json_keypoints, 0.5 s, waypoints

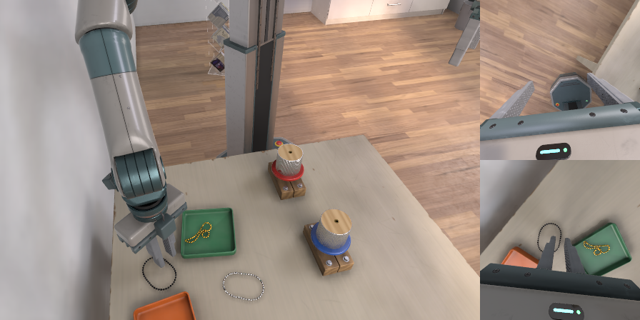R 337 -801 32, 0 0 -100, -9 100 0, 21. L 566 68 275, 0 0 -100, 0 -100 0, 128. Base. Camera 695 -947 665, -49 52 -70, 72 69 1
{"right": {"points": [336.9, -801.2, 151.9, 339.1, -821.9, 31.9, 335.2, -780.7, 31.9]}, "left": {"points": [565.8, 67.8, 395.5, 565.5, -6.0, 275.4, 565.5, 142.0, 275.6]}, "base": [0.0, 0.0, 0.000]}

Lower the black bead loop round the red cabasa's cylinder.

{"right": {"points": [337.0, -801.1, 130.0, 338.4, -822.1, 10.0, 334.1, -781.0, 9.9]}, "left": {"points": [565.7, 67.9, 395.4, 565.6, -6.0, 275.4, 565.5, 142.0, 275.5]}}
